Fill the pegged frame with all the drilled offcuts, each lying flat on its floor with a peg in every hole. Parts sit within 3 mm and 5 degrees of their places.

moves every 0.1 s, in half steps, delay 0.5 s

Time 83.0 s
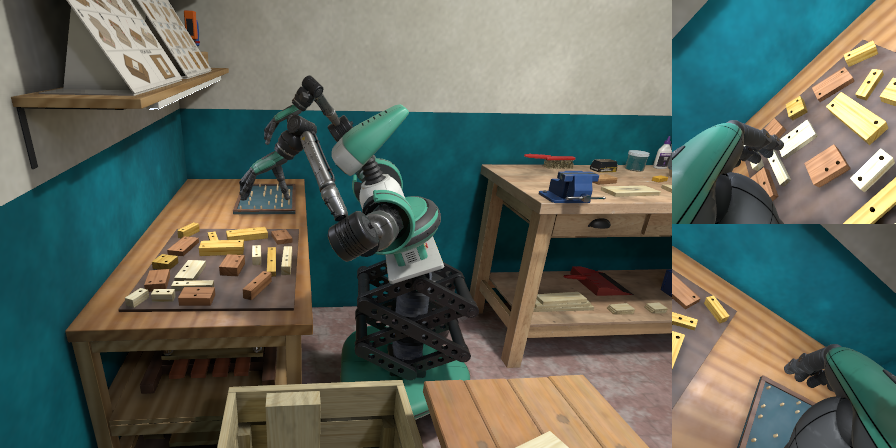C522 R455582647500600500400500506096t515488623i521606624m504606625r487607622l472604602e509582709 L453599542501600500600499496096t515512623i521394624m504394625r487393622l472396602e512604484

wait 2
R500502500e503496503 L500502500e505496497
Re506490506 Le512488496
R500502500e511482510 L500502500e519480494
Re515478511 Le523476493
Re517474512 Le526472492
Re517472514 Le526470492
Re518466514 Le530464491
Re521462513 Le532460492
R502502501e522462511 Le532460492
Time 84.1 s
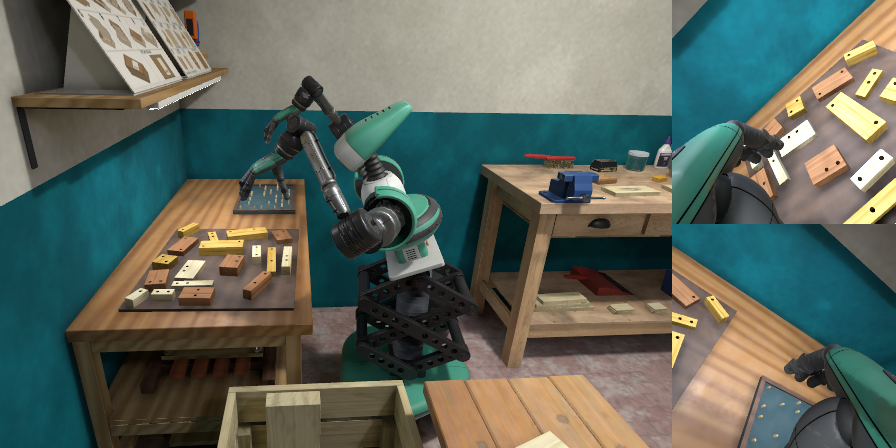C522 R454582647500600500400500506096t515488623i521606624m504606625r487607622l472604602e510580710 L453599542501600500600499496096t515512623i521394624m504394625r487393622l472396602e514602483

Re520464511 Le528462492
Re518466510 L500500500e525464495
R500500500e516468508 Le523466495
R502500501e513474506 L502498501e518470495
R502498501e511480504 Le512476496
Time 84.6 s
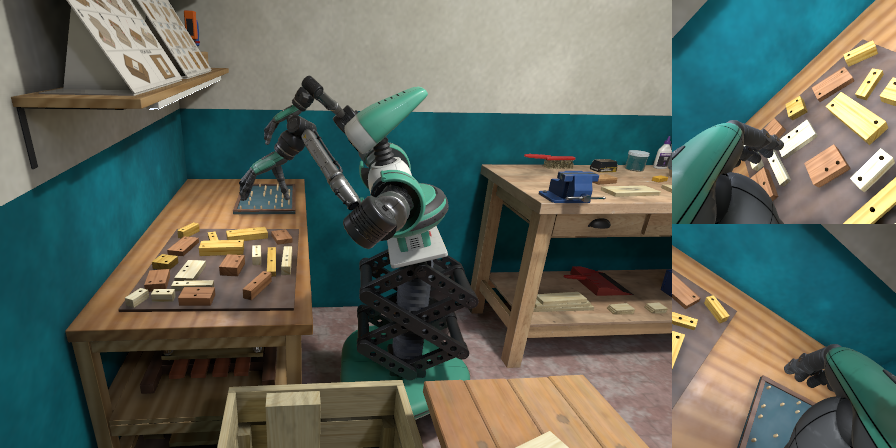C522 R455582647500600500400500506096t515488623i521606624m504606625r487607622l472604602e515572713 L453599542501600500600499496096t515512623i521394624m504394625r487393622l472396602e521593481

R500496500e508484502 Le511482499
R500498500e504492501 L500500500
hold
hold
hold
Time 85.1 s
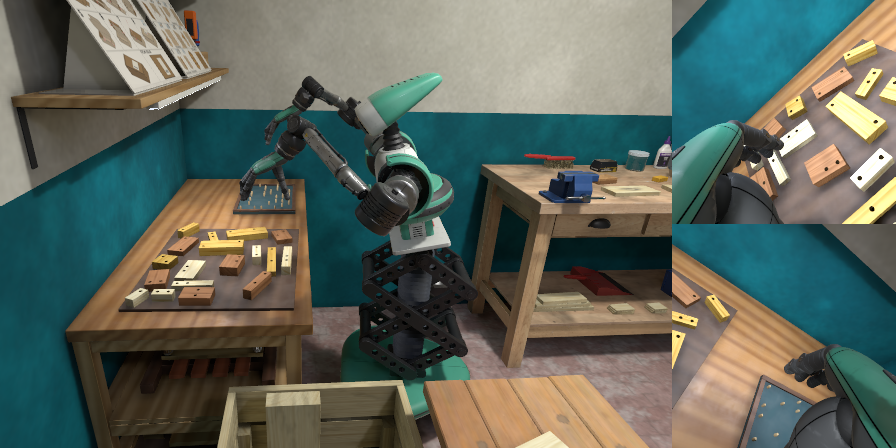C522 R455582647500600500400500506096t515488623i521606624m504606625r487607622l472604602e519563715 L453599542501600500600499496096t515512623i521394624m504394625r487393622l472396602e527585480

hold
R507502498500494500500 L509498486500502500500
R511506497500488500500 L520500471500504500500
R518512495500484500500 L540504444502508501500
R521514494500480500500 L556508419502512501500
R526520492500474500500 L567514400500516500500
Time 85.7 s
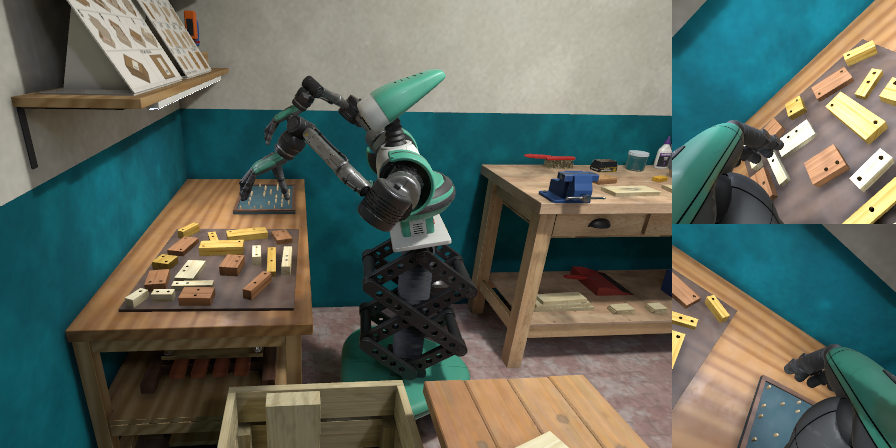C522 R455582647500600500400500506096t515488623i521606624m504606625r487607622l472604602e520561716 L453599542501600500600499496096t515512623i521394624m504394625r487393622l472396602e529582480

R530524491500468500500 L571518393500518500500
R534530492500464500500 L573522391500518500500e613572510
R534532492500464500500 L573522391499516502500e596570521
R534532492500464500500 L572524391497516501500
R532530492500466500500 L571526393498516499500
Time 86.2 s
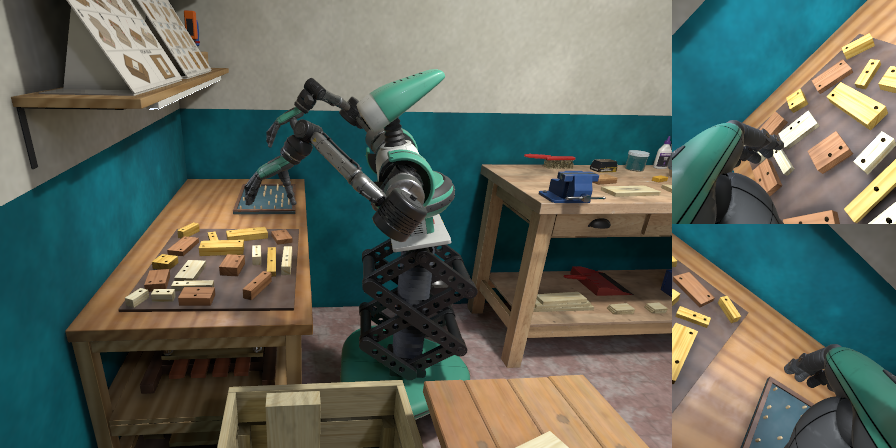C522 R457584647500600500400500496096t515488623i521606624m504606625r487607622l472604602e522564718 L460600532500600500600500491096t515512623i521394624m504394625r487393622l472396602e540589477

R528526492498472499500 L567528398499516497500
R521520494498478499500 L560528408498516499500e542538526
R516516497500482500500 L546522431498512499500e527528519
R512512496500486500500 L529514455
R507508498 L514506477
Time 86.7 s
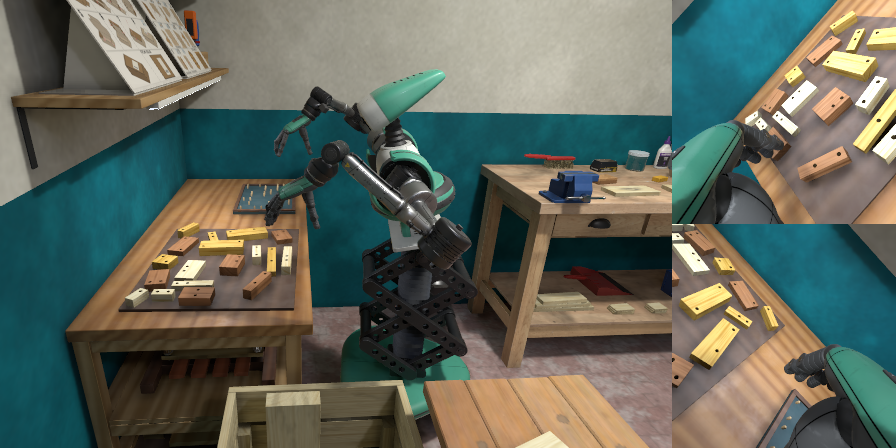C522 R465592644500600500406500467096t515488623i521606624m504606625r487607622l472604602e527570723 L478606505499600500597501476096t515512623i521394624m504394625r487393622l472396602e567606479

L504500493500502500500
hold
hold
L500500500
hold
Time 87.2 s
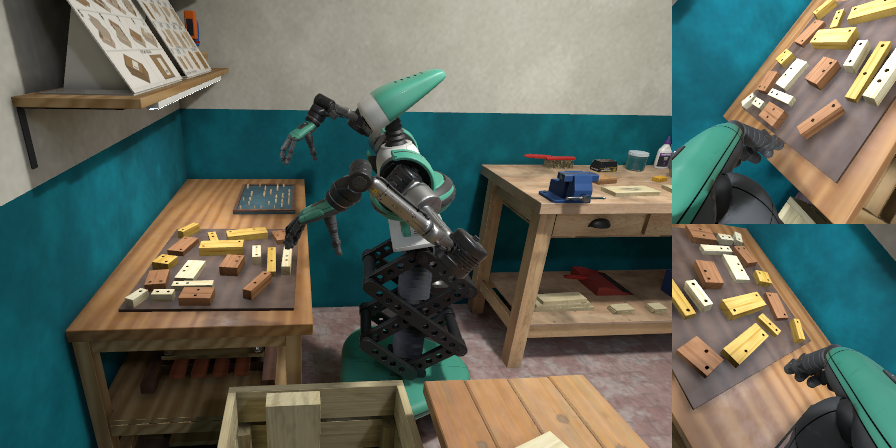C522 R470597643500600500414500449096t515488623i521606624m504606625r487607622l472604602e530575726 L491612485500600500594501466096t515512623i521394624m504394625r487393622l472396602e578614485

Ri501500500r500492501l500499501
Ri502500500m501500500r500462496l502480507
Rm502500500r502438471l505448498
R502498501500498500500i502500500m502500500r502449450l507439471
Rr503476452l505461452
Rl502488465
R500500500l500501484
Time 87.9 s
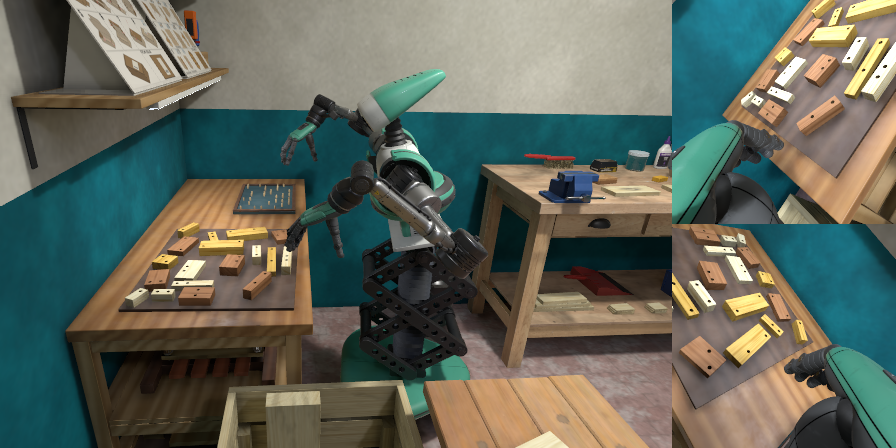C522 R471597643500600500414500449096t515488623i521606624m504606625r487606622l472604602e530575726 L492612484500600500594501465096t515512623i521394624m504394625r487393622l472396602e578614485

Rr500500498l500501496
Rl500501497 B500500503
B501500512
B502500525
B502499539
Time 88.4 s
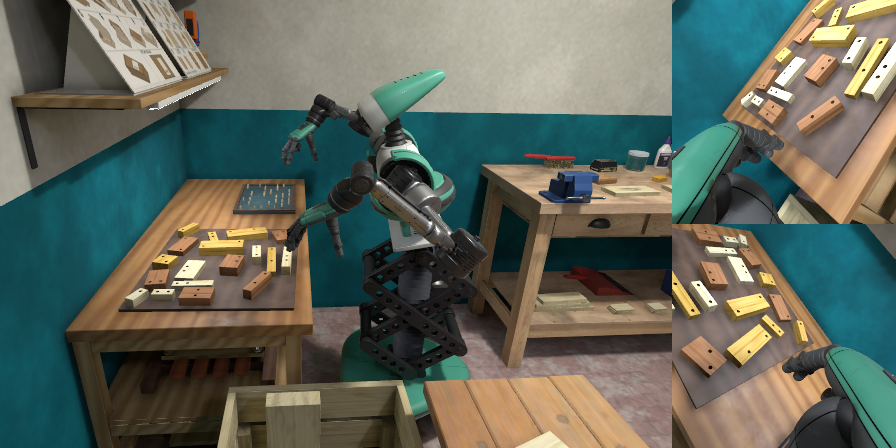C522 R471597643500600500415500448096t515488623i524605624m506606625r490540568l479538565e531575726 L492612484500600500594501465096t515512623i521394624m504394625r487393622l472396602e578614485

B503499551
B504499562
B505500571
B505500577
B505500581
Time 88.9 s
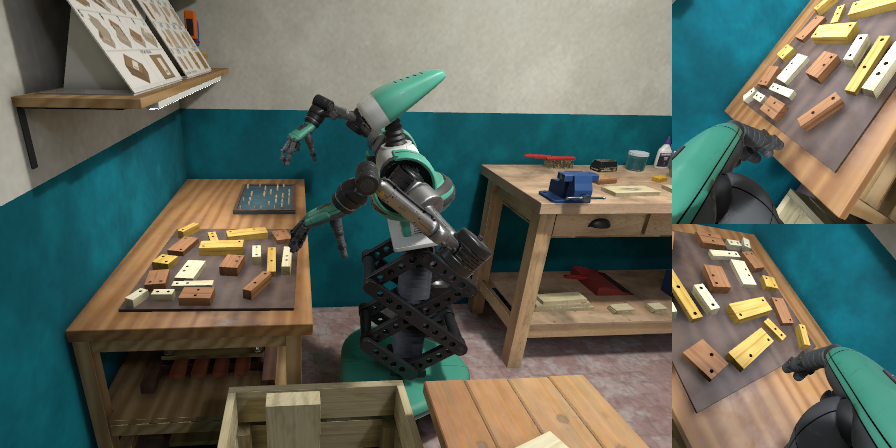C522 R469597640500600500416500445096t515488623i524605624m506606625r490540566l478539560e526575725 L495612482500600500595500468096t515512623i521394624m504394625r487393622l472396602e582614486

B505499583
B505499582
B504499578
B504499572
B504499564
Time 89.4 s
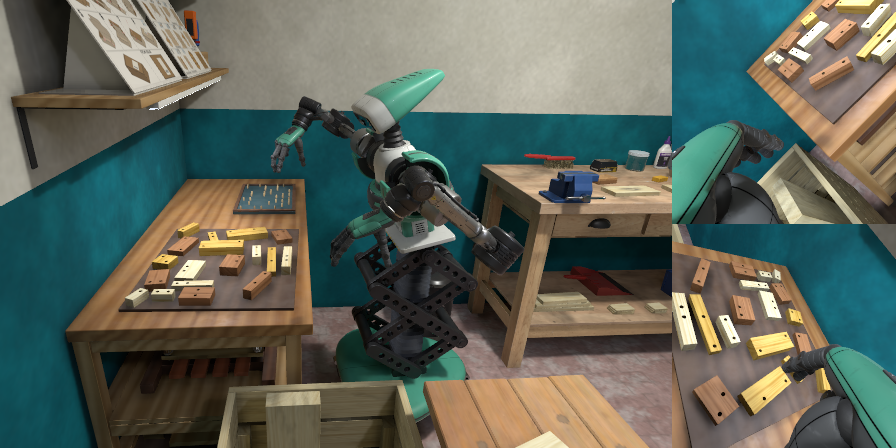C522 R462597617500600500430500429096t515488623i524605624m506606625r490540566l478539560e499575713 L521612468500600500599500489096t515512623i521394624m504394625r487393622l472396602e605614491

B504500554
B503500542
B502500529
B501499515
L499498502
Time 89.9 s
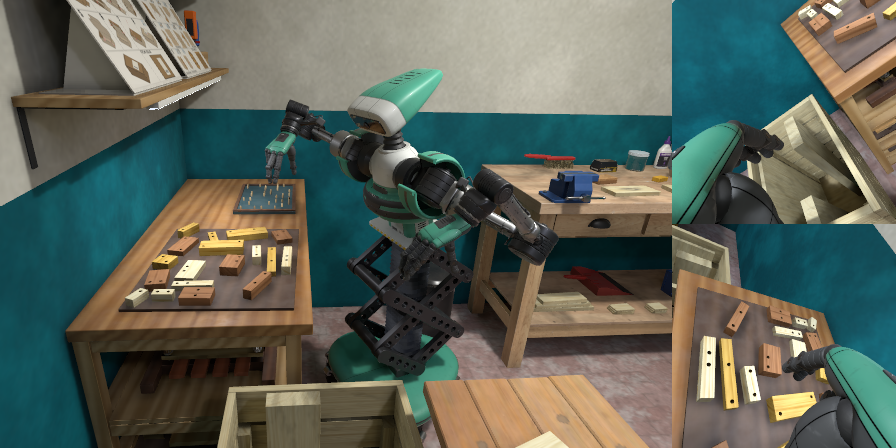C522 R460597587500600500452500412096t515488623i524605624m506606625r490540566l478539560e470575690 L558612460499600500599501517096t515512623i521394624m504394625r487393622l472396602e632614505

hold
hold
hold
hold
R502500501
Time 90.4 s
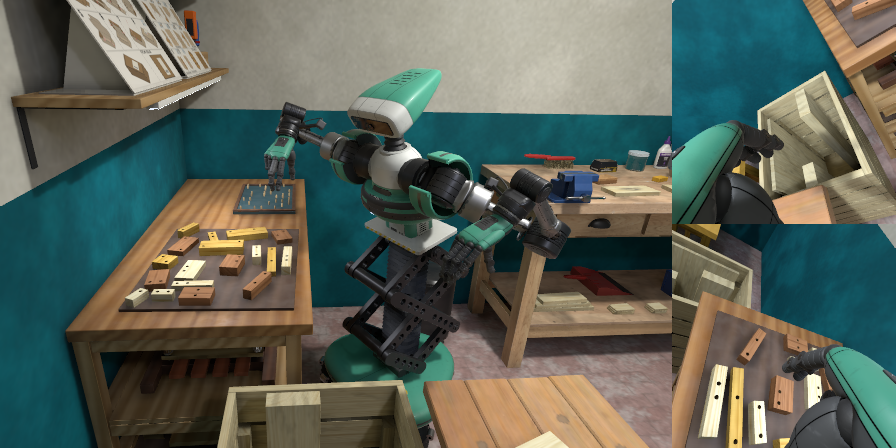C522 R462597572500600500464500407096t515488623i524605624m506606625r490540566l478539560e458575675 L576612460499600500596501530096t515512623i521394624m504394625r487393622l472396602e643614514

R506500500499500496500
R514502496496498488500
R524502491494498481500
R533502490492498474500
R542498487488498467500e504506508
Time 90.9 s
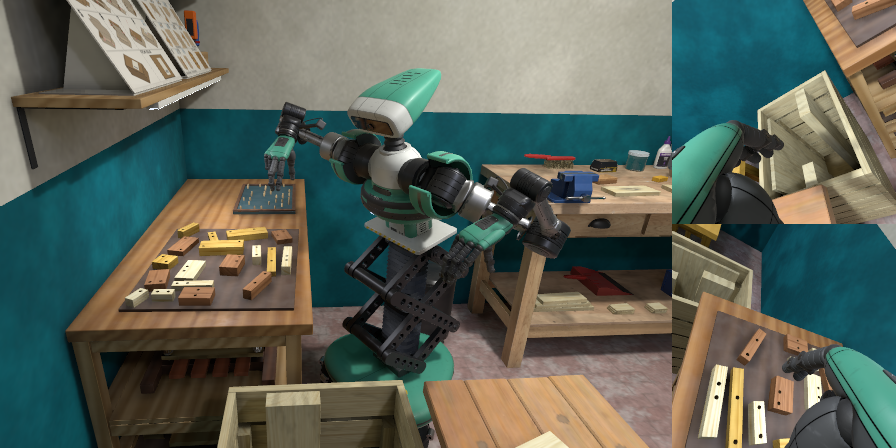C522 R462597573500600500464500407096t515488623i524605624m506606625r490540566l478539560e458575676 L576612460499600500596501530096t515512623i521394624m504394625r487393622l472396602e643614514

R549494485486500460500e504506512
R556486485482502452500e507508511
R559476481481502443500e507510517
R559468481479504436500e506514513
R554454478477508429500e508514515
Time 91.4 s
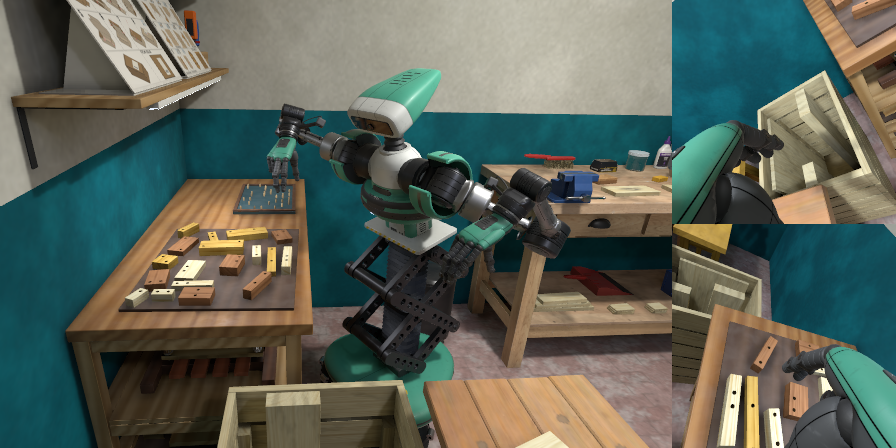C522 R467598571511599496465500406096t515488623i524605624m506606625r490540566l478539560e458576676 L576612460499600500596501529096t515512623i521394624m504394625r487393622l472396602e643614514

R545440477477514421500e509514518
R531428476476518414500e510516516
R512414477476524408500e511518518
R488408479479528403500e512518521
R464408482482532395500e513518517
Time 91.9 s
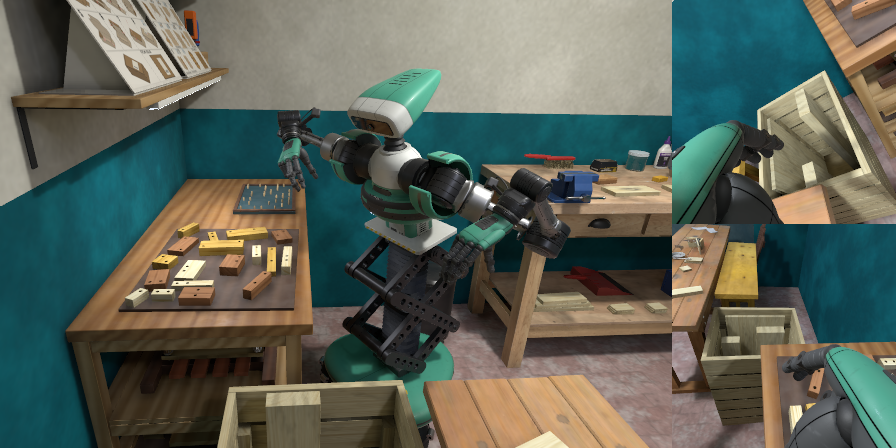C522 R482593566551584481465500406096t515488623i524605624m506606625r490540566l478539560e459578679 L576612460499600500596500530096t515512623i521394624m504394625r487393622l472396602e643614514

R436412483486534390500e511516516
R410424485490536383500e510516516
R387442490494538378500e508516513
R370470497497538375500e510518514
R358500504499540374500e508516513
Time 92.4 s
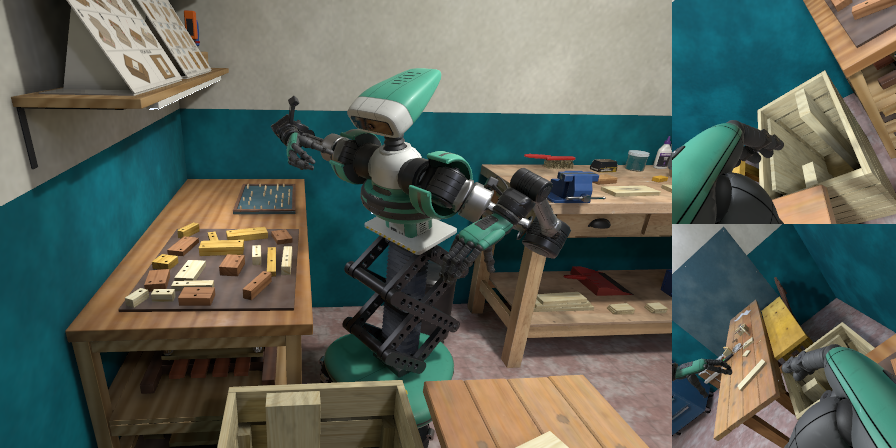C522 R489572559587523457453512412096t515488623i524605624m506606625r490540566l478539560e462582683 L576612460499600500596501529096t515512623i521394624m504394625r487393622l472396602e643614514

R353532511504540373500
R360562515507538370500
R381580516504532365500
R413586509500524359500
R447576495493514355500
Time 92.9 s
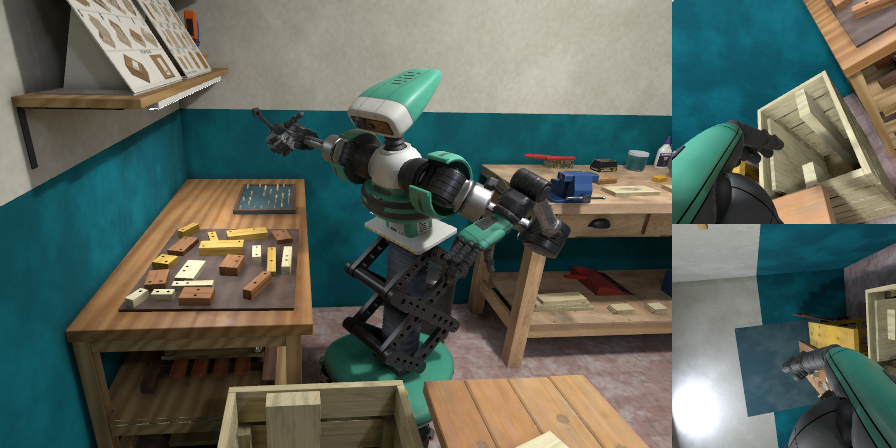C522 R465552556549443435460552424096t515488623i524605624m506606625r490540566l478539560e464586687 L576612460499600500596500530096t515512623i521394624m504394625r487393622l472396602e643614514

R481560481486506357500e477500474 Le498500499
R504546470482504362500e473502468
R516544465487506367500e470502463
R518548466494512372500e468500456
R518564470508518374500e466508451
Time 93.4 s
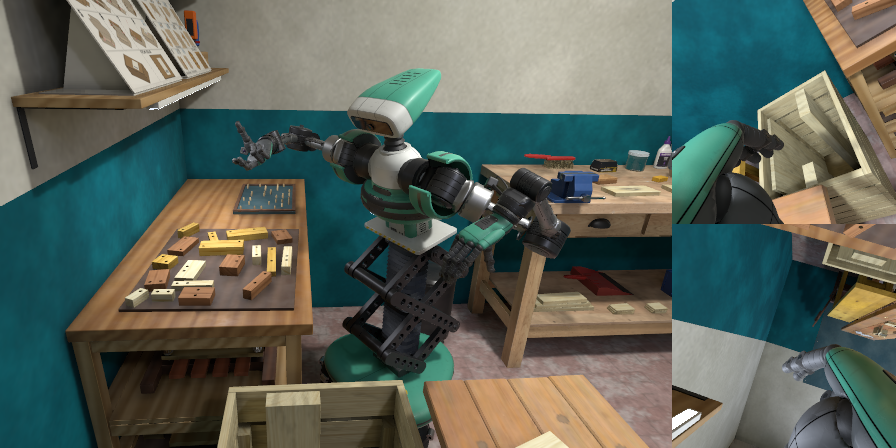C522 R431565559462438431508572431096t515488623i524605624m506606625r490540566l478539560e466588689 L576612460499600500596501529096t515512623i521394624m504394625r487393622l472396602e643614514

R518580478522524383500e466510449
R518588489533524399500e469510446
R519582500538524418500e474508450
R525572506538520430500e478512453
R530560510536518440500e481512456
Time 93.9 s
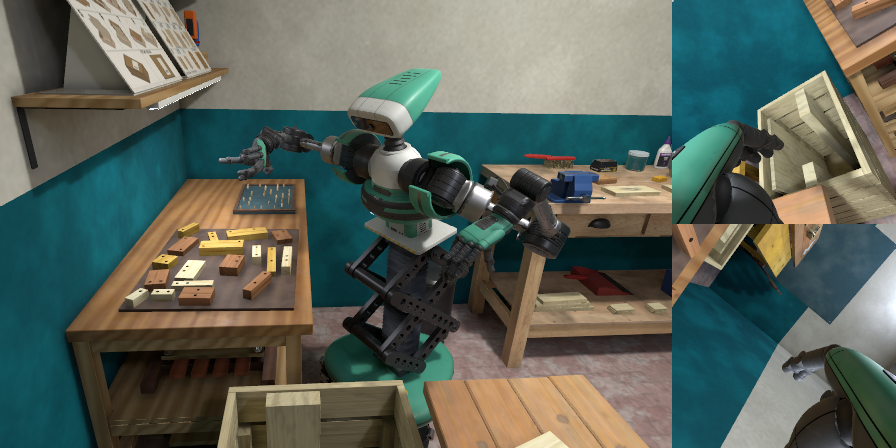C522 R427583552422517439562507422096t515488623i524605624m506606625r490540566l478539560e459587681 L576612460499600500596501529096t515512623i521394624m504394625r487393622l472396602e643614514

R532548511534514448500e485514463
R532538512532512454500e488512467
R530530512528510461500e489512469
R526522511523508468500e492510474
R522514509519506475500e494508479
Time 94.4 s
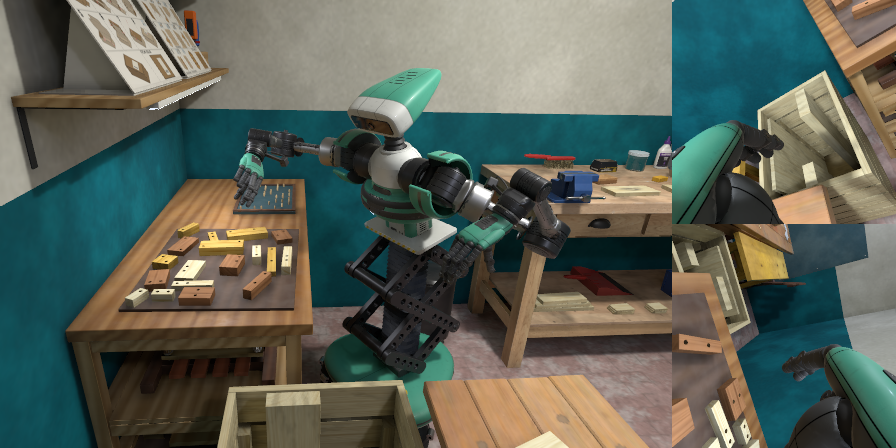C522 R432604551453580463541483410096t515488623i524605624m506606625r490540566l478539560e452590668 L575612460499600500596501529096t515512623i521394624m504394625r487393622l472396602e643614514

R516508508514504483500
R511506506509502490500
R505502504504500495500
R502500501
hold
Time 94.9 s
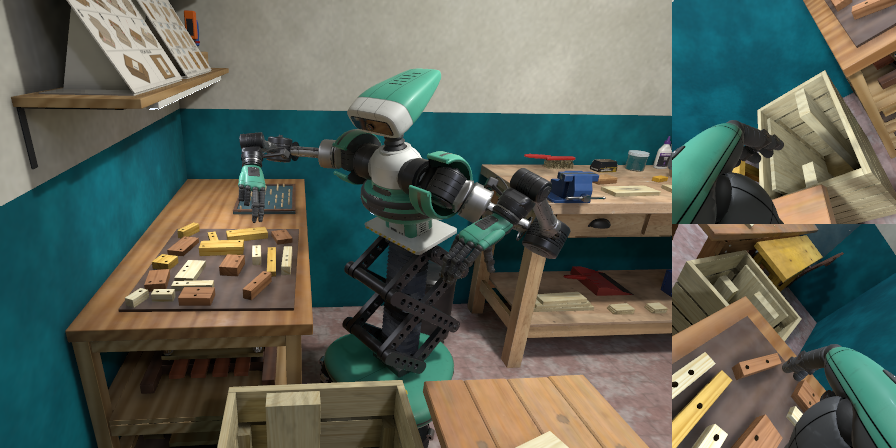C522 R442616555491599493525495403096t515488623i524605624m506606625r490540566l478539560e449593660 L576612460500600500596500529096t515512623i521394624m504394625r487393622l472396602e643614514

hold
R499502502i500498501
R497512503500502500500t500505501i500495501m500495500
R494530506
R489558513500506500500m500496500
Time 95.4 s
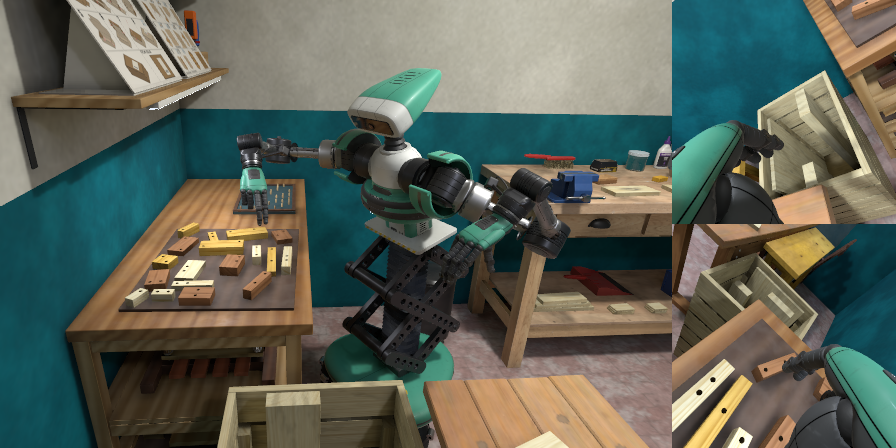C522 R445618556500600500523500403096t515488623i524605624m506606625r490540566l478539560e448594658 L576612460499600500596501529096t515512623i521394624m504394625r487393622l472396602e643614514

R485584520500508500500
R484598524502508501500
R484598522500508500500
R489576513
R493550508500504500500
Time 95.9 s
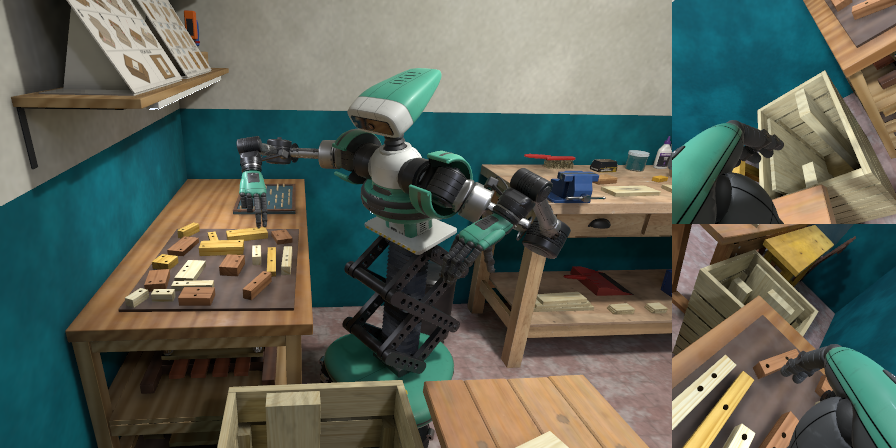C522 R444622557500600500522500402094t515492624i524600625m506602625r490540566l478539560e448595659 L576612460499600500596501529096t515512623i521394624m504394625r487393622l472396602e643614514

R497522501
hold
hold
hold
hold
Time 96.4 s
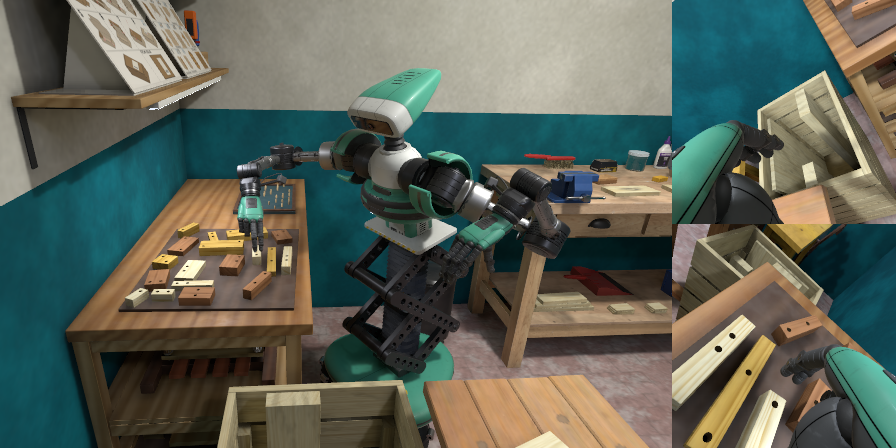C522 R441643561500600500516500401093t515493624i524600625m506601625r490540566l478539560e451602666 L575612460499600500596501530096t515512623i521394624m504394625r487393622l472396602e643614514

R497514501
R496530501t500504500i500497500m500497500
R497540501498500499500t500507500i500495500m500495500
R500538500i500495500m500495500e501504503
R502524501t500506500i500495500m500495500
R500508500t500507500i500495500m500495500
Rt500502500i500501500m500495500
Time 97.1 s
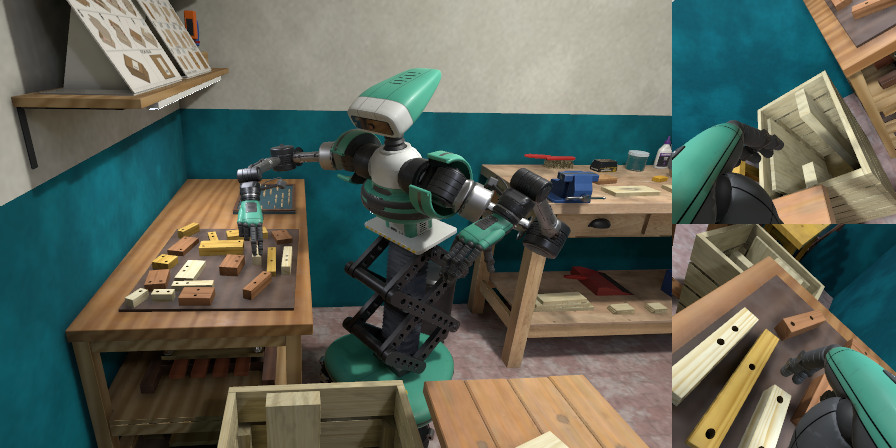C522 R440647562500600500515500401093t515493624i524600625m506601625r490540566l478539560e452603666 L576612460499600500596501529096t515512623i521394624m504394625r487393622l472396602e643614514

Rt500507501i500498500m500498500
Rt500514501i499494501m500495500r500500498l501500498
Rt500521501i499490501m500492500r500500497
Ri499490501m500491500r500500497l501500497
Rt501520500i499489501r500500497
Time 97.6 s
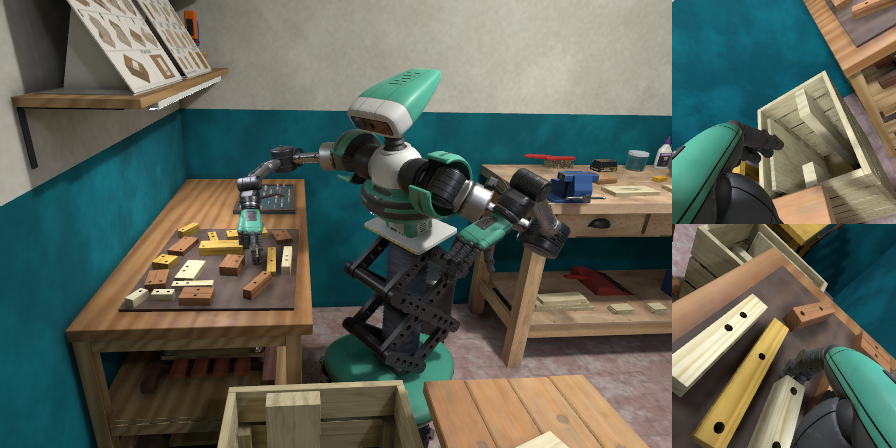C522 R440653562500600500515500401080t515500624i524594625m506594625r490540566l478539560e452604666 L576612460499600500596501529096t515512623i521394624m504394625r487393622l472396602e643614514

Rm500490500r500500497l501500498
R500492500r500500497l500500498
R500474500r500500497l500500498
R498452512499504502500
R493430534499508502500r500501497l500501498
R486434569502518501500
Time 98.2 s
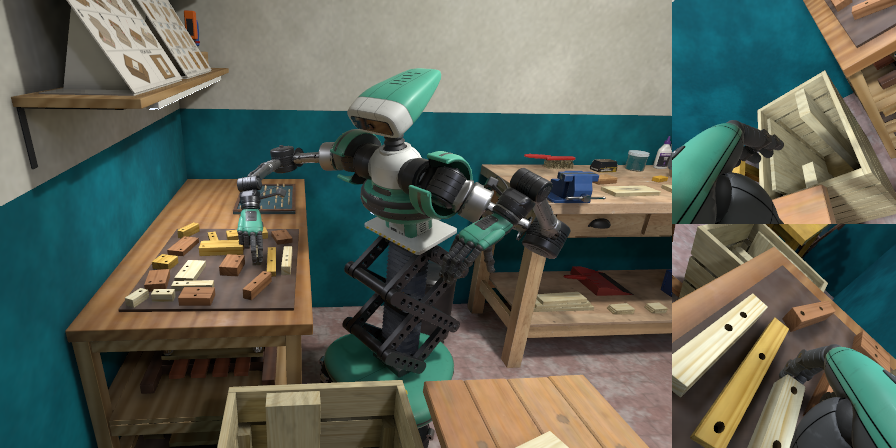C522 R440653562500600500515500401078t515502625i524594625m506595625r490540563l479539557e452604666 L576612460499600500596501529096t515512623i521394624m504394625r487393622l472396602e643614514

R480460605501526498500
R477486629501532498500r499501499l500501498
R474494637500534500500
R474492637502536501500
R474492637503536499500r500502499
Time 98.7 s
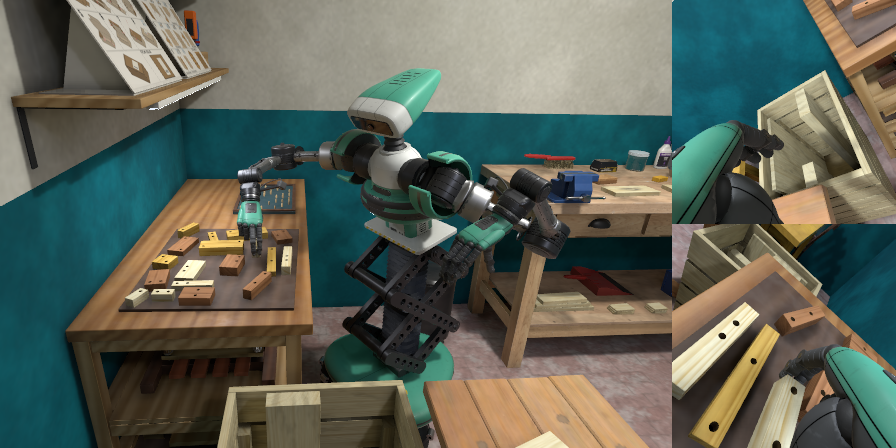C522 R440645564499600500513500401078t515502625i524594625m506594625r490540559l479540554e453601669 L575612460499600500596500529096t515512623i521394624m504394625r487393622l472396602e643614514

R474494637503534499500e607458573
R474494637501534498500e605466558
R474494637500534500500e605474547
R474494637500536500500
R474498637502534501500
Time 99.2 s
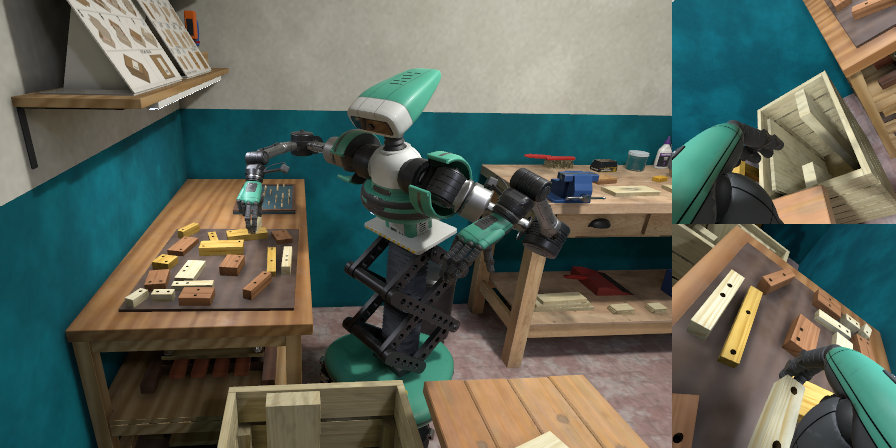C522 R434639594499600499486499401078t515502625i524594625m506594625r490541557l478541551e471592694 L575612460499600500596501529096t515512623i521394624m504394625r487393622l472396602e643614514

R474498637503534499500
R472498636503534499500
R474500637501536498500
R474500637502536501500e549500504
R474502639502536501500
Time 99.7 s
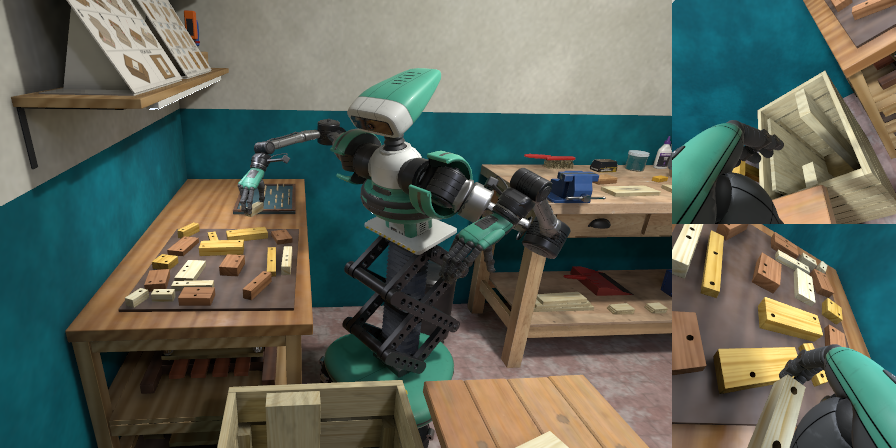C522 R428638629500600499457499410078t515502625i524594625m506594625r490543556l478541551e498583708 L576612460499600500596501529096t515512623i521394624m504394625r487393622l472396602e643614514

R472502636502534501500
R474504637500534500500
R474506637502534501500
R474506637502536501500
R472506636502536501500
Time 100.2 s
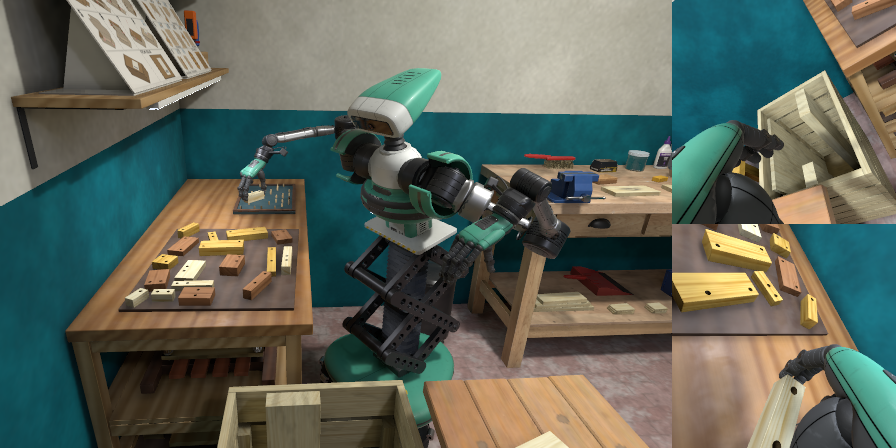C522 R422638663500600499432500427078t515502625i524594625m506594625r490543556l478541551e514580711 L576612460499600500596501529096t515512623i521394624m504394625r487393622l472396602e643614514

R473506634500534500500
R472508636502534501500
R472508636502534501500
R473508632502534501500
R474508624502534501500
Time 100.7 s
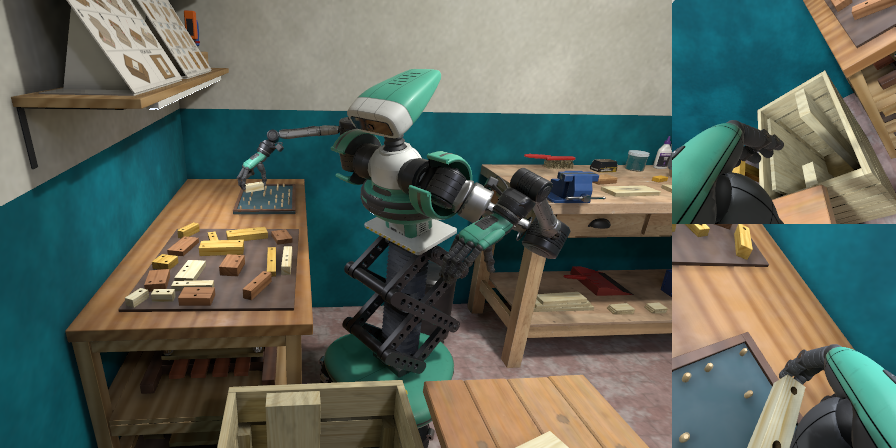C522 R416639698500600499413499450078t515502625i524594625m506594625r490543556l478541551e518581711 L576612460499600500596501529096t515512623i521394624m504394625r487393622l472396602e643614514

R479514603502528501500
R486518569502518501500
R491516535502508501500
hold
R497500501502502501500
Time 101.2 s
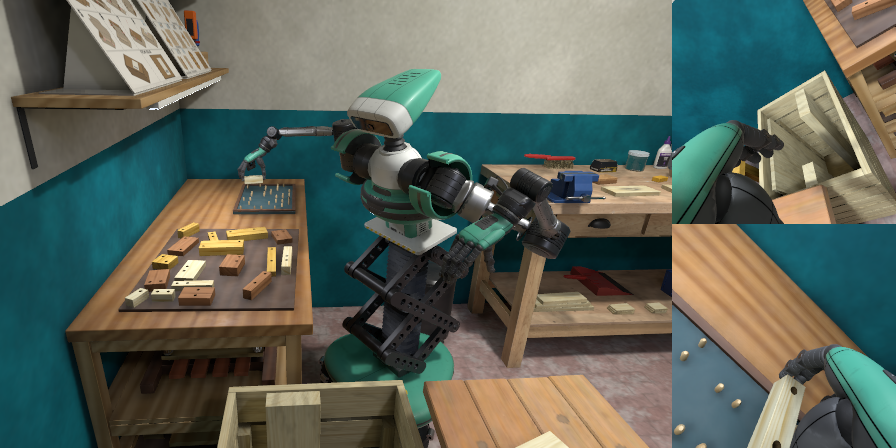C522 R410641732500600499402500478078t515502625i524594625m506594625r490543556l478541551e511585711 L576612460499600500596501529096t515512623i521394624m504394625r487393622l472396602e643614514

hold
hold
R501508498
R503516499
R503520499
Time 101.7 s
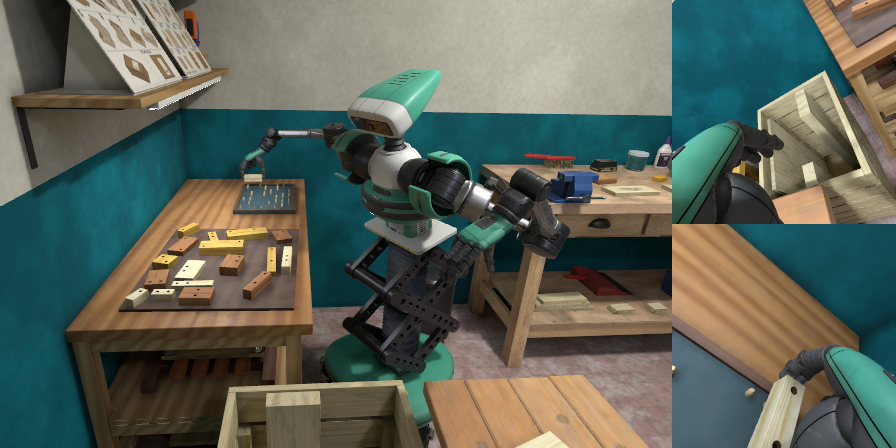C522 R407644748500600499400500492078t515502625i524594625m506594625r490543556l478541551e502588710 L575612460499600500596501530096t515512623i521394624m504394625r487393622l472396602e643614514

R502516501
R501514498
R500512500
R500514500
R500516500t501514500i500492501m500493500
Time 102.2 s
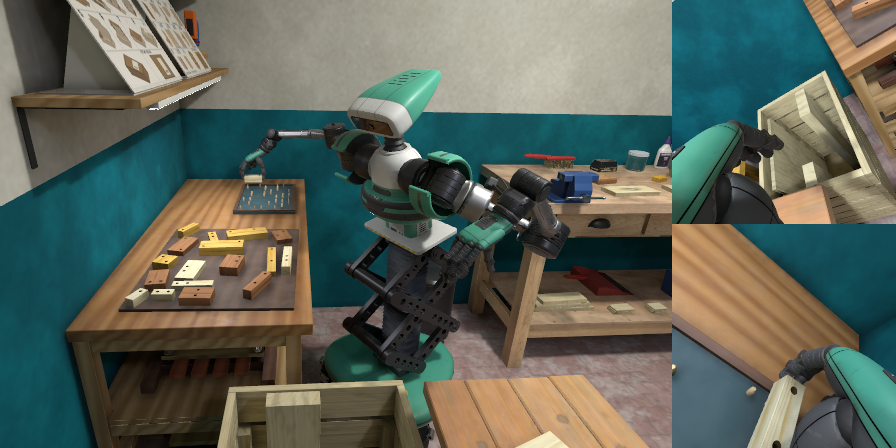C522 R408646747500600500400500493078t515502625i524594625m506594625r490543556l478541551e503588710 L576612460499600500596501529096t515512623i521394624m504394625r487393622l472396602e643614514

R500512500t500505500i500497500m500498500
R500508500t500499500i500501500m500501500
R500502500t500499500i500502500
Rt500499500i500502500m500502500
Rt500499500i500502500m500503500
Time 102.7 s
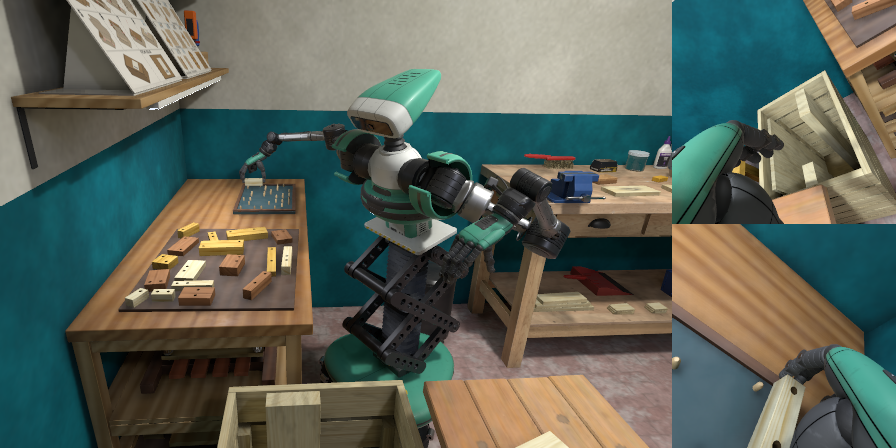C522 R408650748500600500400500493078t515502625i524594625m506594625r490543556l478541551e502589710 L576612460499600500596501529096t515512623i521394624m504394625r487393622l472396602e643614514

Rt500497500i500503500m500504500
Rm500502500
Rt500497500r500500503l500500503
Rr500499504l500499503
Rr500498507l501498506
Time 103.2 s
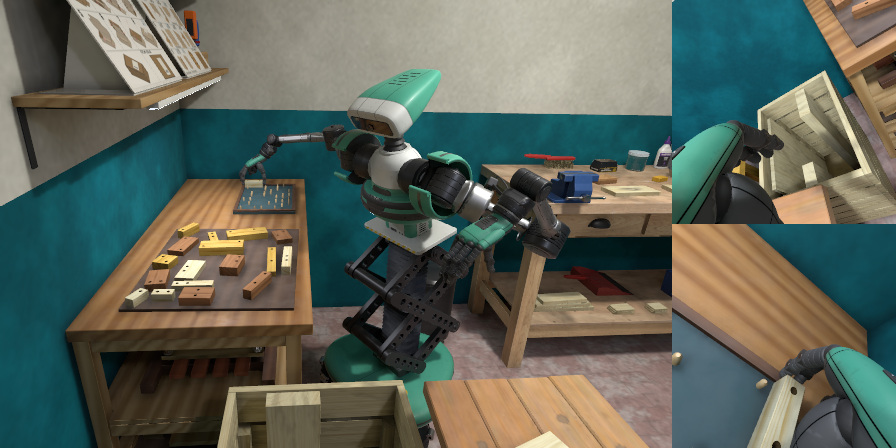C522 R408652747500600500400500493082t515499624i524596625m506596625r490543556l478541551e502590710 L576612460499600500596501529096t515512623i521394624m504394625r487393622l472396602e643614514

Rl500499503
R500492500r500501503l500500503
R500476500r500500502l500500502
R505460485500492500500t500507500i500494500m500495500r500499503l501499503
R514448456500478500500t500512500i500488500m500489500
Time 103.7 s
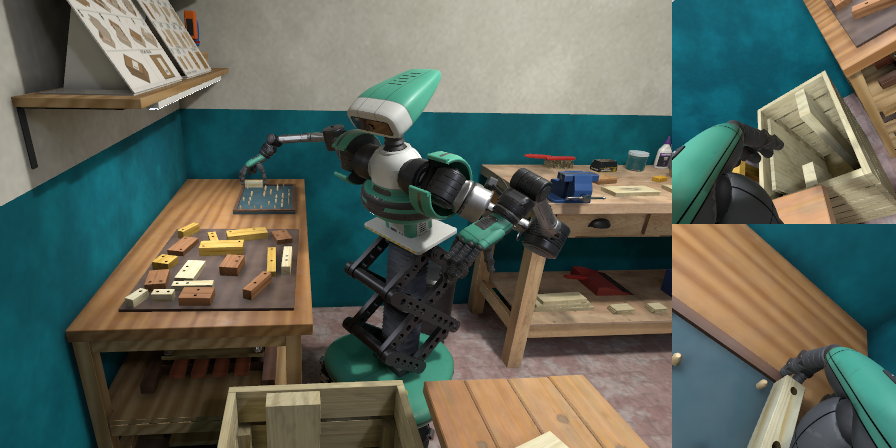C522 R408652747500600500400500493089t515495624i524599625m506599626r490542559l478541553e502590710 L576612460499600500596501529096t515512623i521394624m504394625r487393622l472396602e643614514

R526452422500464500500t500512500i500488500m500488500
R535468394500450500500t500512500i500488500m500488500
R540486376498442499500t500513500i500488500m500488500
R541492368498438499500t500512500i500488500m500488500
R541494368498438499500t500502500i500499500m500499500r500500499
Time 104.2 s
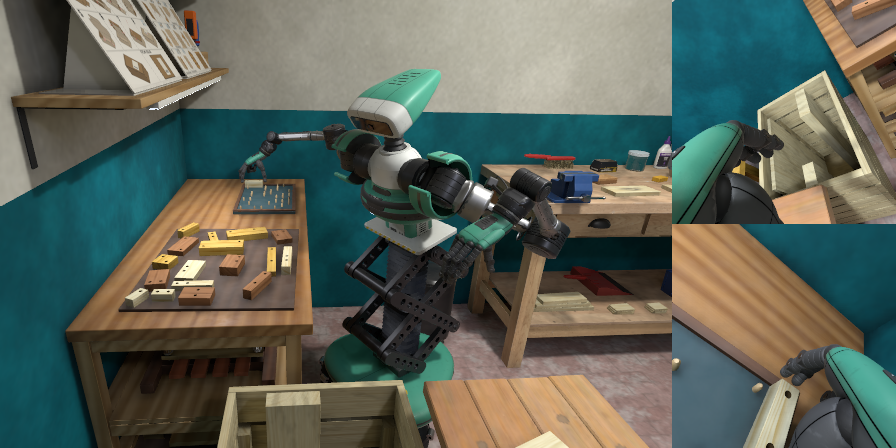C522 R408648747500600500400500491086t515497624i524598625m506598626r490541565l478539559e503589710 L575612460499600500596500529096t515512623i521394624m504394625r487393622l472396602e643614514

R541494368498438499500t501507499i499497500m500497499r500500498l500500498
R541494368499438497500t500502500i500497500m500496500r500500499l500501500
R541494368499438497500t500499500i500499500m500499500r500500501l500500501
R541494368499436497500t500505499i500496499m500496499r500501500l501500500
R541494368496436499500t500501500i500499500m500498500r500500501l501500500
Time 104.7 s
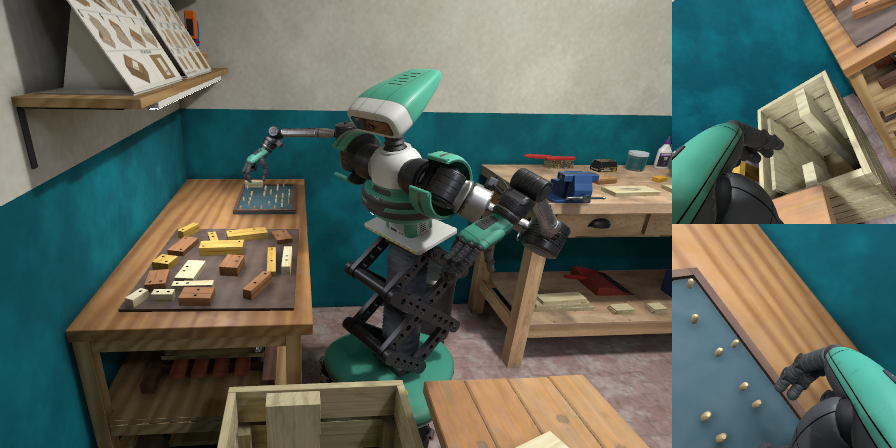C522 R416640721499600501412500452045t515517624i524577625m506578626r490540566l479539560e515587711 L576612460499600500596500530096t515512623i521394624m504394625r487393622l472396602e643614514

R542496366496438499500t500504500i500497500m500497500r500500499
R541498368498438499500t500509499i500495500m500495499r500500497l500500498
R541498368498438499500t500498500i500501500m500501500r500500501l499500500
R541498368499438497500i500502500r500500501l500500501
R541500368499438497500t500494501m500503501r500500502
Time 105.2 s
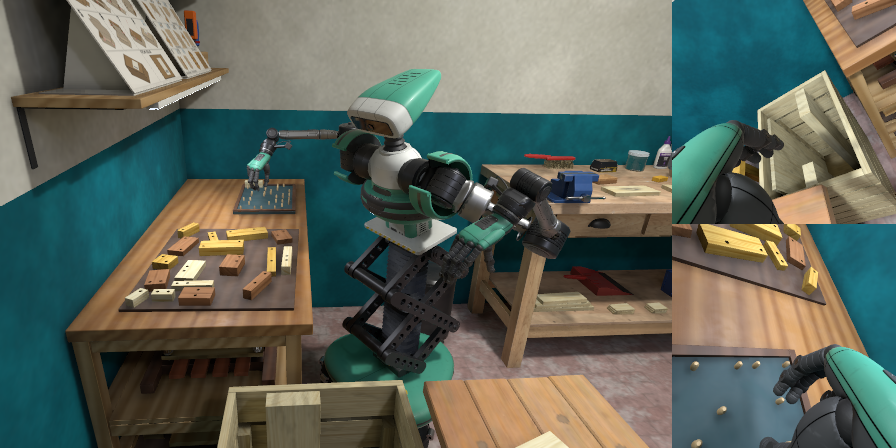C522 R425639689500600501448501414039t515520624i524574625m506575625r490540566l479539560e518588712 L576612460499600500596500529096t515512623i521394624m504394625r487393622l472396602e643614514

R541502368498438499500i500501500
R540502370498438499500
R540502370498440499500
R540502370498440499500
R540504370498440499500
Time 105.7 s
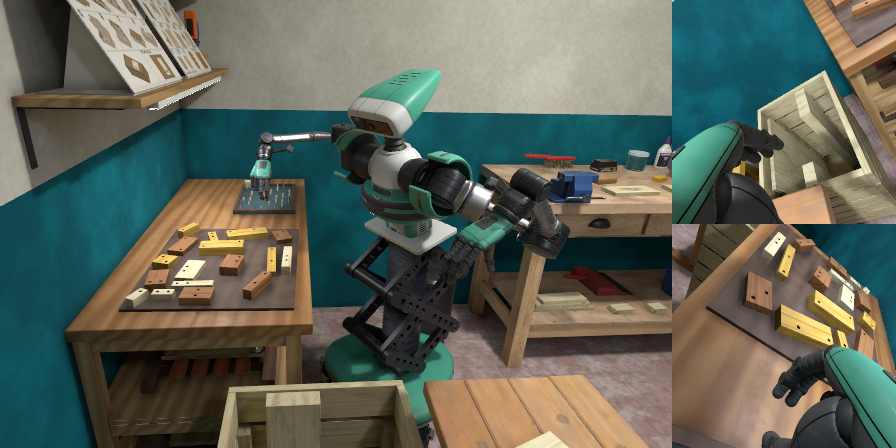C522 R435638656500600500499500400034t515523624i524572625m506572625r490540566l478539559e508588711 L576612460499600500596501529096t515512623i521394624m504394625r487393622l472396602e643614514

R540504370498440499500
R540506370498440499500
R540506372498440499500e391512382
R540506370500438500500
R540504370500440500500
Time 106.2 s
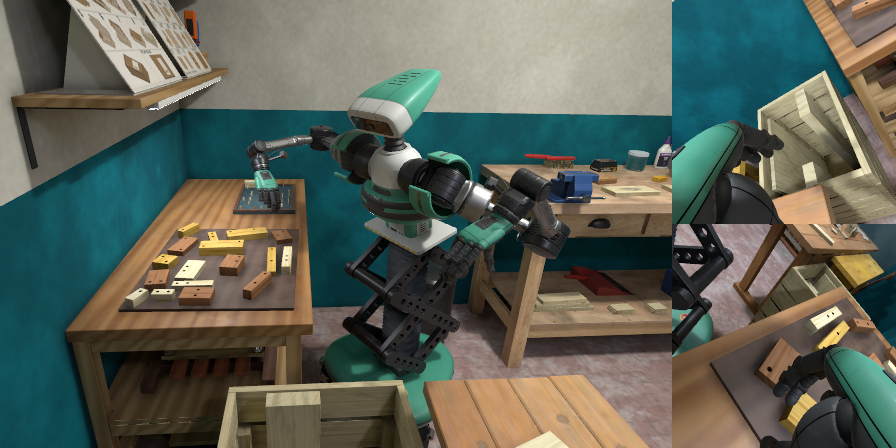C522 R445639623500600500550500414037t515521624i524573625m506573625r490540566l479539560e485590703 L576612460499600500596501529096t515512623i521394624m504394625r487393622l472396602e643614514

R543508369498440499500
R539508374498442499500e452508337
R537508380498444499500e472502341
R532510403497454501500
R523516436497470501500
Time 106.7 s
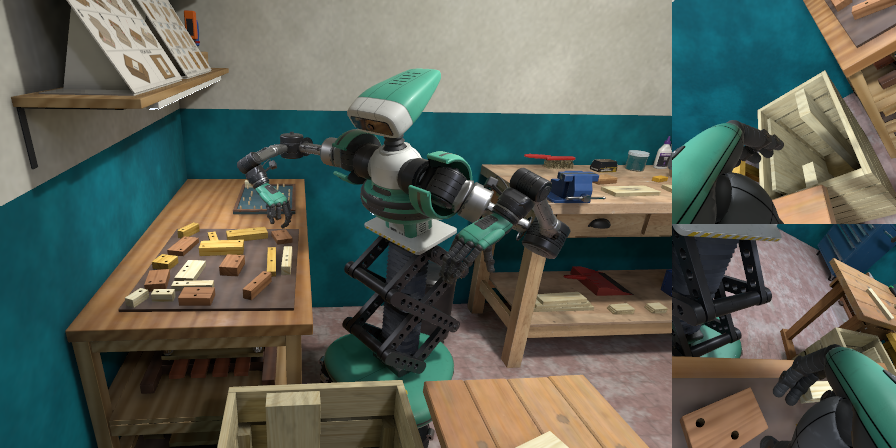C522 R454640591500600500587500451037t515521624i524573625m506573625r490540566l479539560e457593677 L575612460499600500596501529096t515512623i521394624m504394625r487393622l472396602e643614514

R512516468499484502500
hold
hold
hold
hold
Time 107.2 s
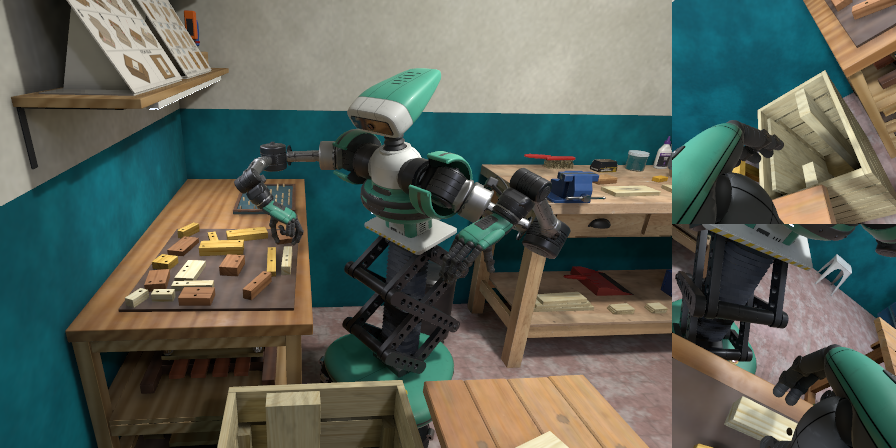C522 R464642560500600500600500497037t515521624i524573625m506573625r490540566l479539560e446596639 L575612460500600500596500530096t515512623i521394624m504394625r487393622l472396602e643614514

R498508499498500499500
R496518499499502497500
R496530499
R498536499t500503500i500498500m500497500
R502534501t500506500i500495500m500495500
